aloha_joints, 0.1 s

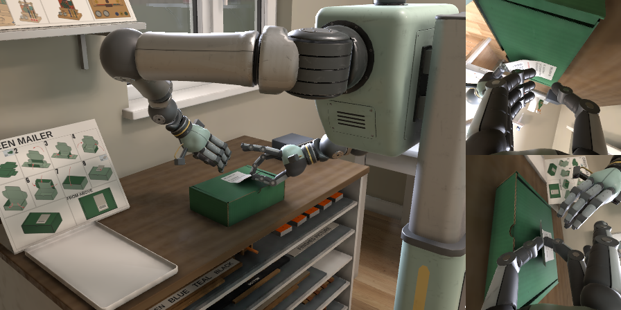R joints 35 58 -102 130 38 -25 54, 420 -49 886, 70 62 -36, 48 -3 88, 0, tips 0 -8 144, 23 86 142, 0 5 146, -23 78 145. L joints 93 31 -115 90 -37 34 -18, 515 9 916, -24 -62 -75, 96 -5 -27, 27, tips 0 23 145, 23 -21 146, 0 -21 146, -23 -22 146. Torso joints 749. Base. Camera -335 924 1382, 62 -71 -34, -76 -65 -1
[1.630, 0.537, -2.012, 1.577, -0.637, 0.590, -0.309, 0.21, 0.000, 0.023, 0.145, 0.023, -0.021, 0.146, 0.000, -0.021, 0.146, -0.023, -0.022, 0.146, 0.610, 1.004, -1.784, 2.276, 0.661, -0.430, 0.940, 0.00, 0.000, -0.008, 0.144, 0.023, 0.086, 0.142, 0.000, 0.005, 0.146, -0.023, 0.078, 0.145, 0.749, 0.000, 0.000, 0.000]

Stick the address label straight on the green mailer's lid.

[1.556, 0.496, -1.982, 1.514, -0.530, 0.582, -0.284, 0.21, 0.000, 0.023, 0.144, 0.023, -0.022, 0.146, 0.000, -0.022, 0.146, -0.023, -0.022, 0.146, 0.614, 1.008, -1.782, 2.286, 0.659, -0.435, 0.939, 0.00, 0.000, 0.001, 0.140, 0.023, 0.087, 0.142, 0.000, -0.009, 0.139, -0.023, 0.078, 0.145, 0.746, 0.000, 0.000, 0.000]
